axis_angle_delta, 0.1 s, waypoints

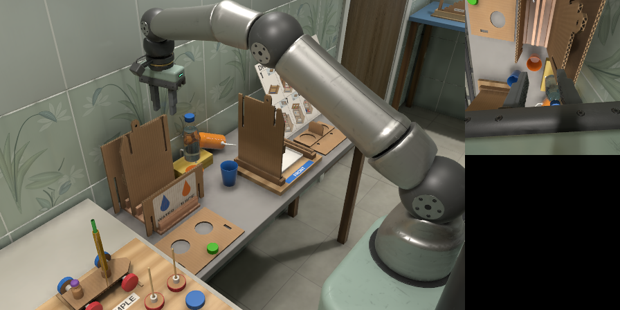R 725 18 321, 2 0 -100, 96 27 2, 40. Base. Camera -72 664 881, 53 -62 -58, -76 -65 0

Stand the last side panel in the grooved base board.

position: 1.8 3.8 0.1; rotation: -0.01 0.00 -1.00 11.2
base: 0.0 0.0 0.0
